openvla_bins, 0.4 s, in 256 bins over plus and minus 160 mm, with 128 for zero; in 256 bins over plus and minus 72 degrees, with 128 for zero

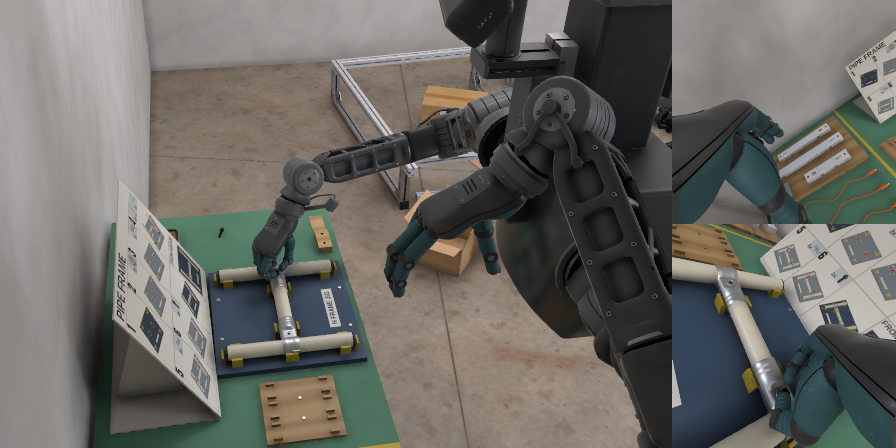R -127 109 1661, -1 81 59, -64 45 -62, 4, tips 18 33 106, 19 61 108, 6 44 74, -10 40 66. L 124 52 888, -3 82 58, 99 -7 15, 96, tips 15 12 123, 21 -106 124, 4 -106 125, -13 -107 122. Base. Camera 1848, 2 -82 -58

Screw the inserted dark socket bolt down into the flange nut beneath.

129 129 127 130 63 82 12 128 128 128 127 128 128 128 128 128 128 128 128 128 128 128 128 128 128 255 128 128 128 128 128 128 128 128 128 128 128 128 128 128 128
